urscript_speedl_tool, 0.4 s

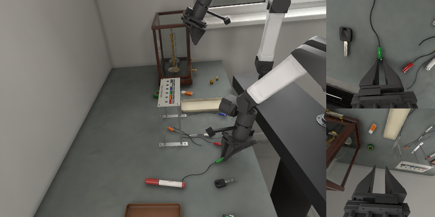R 103 359 978, -49 87 -4, 8 0 -100, 27. L 153 652 572, -21 97 -10, -42 0 91, 12. Camera 1445, -6 58 81, 99 11 0

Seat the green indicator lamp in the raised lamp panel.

speedl(in_tool([0.000, 0.000, 0.000, 0.00, 0.00, 0.00]), a=5) # right
rq_move(163) # right
speedl(in_tool([0.000, 0.000, 0.000, 0.01, 0.01, 0.01]), a=5) # left
rq_move(222) # left
